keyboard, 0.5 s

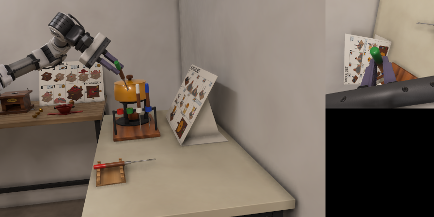R -160 122 1037, 73 67 12, -53 67 -52, 14. Base. Camera 445, -1 25 97, 100 6 0

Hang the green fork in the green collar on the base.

> d2 r1 w96 k23 q19 l7 x7
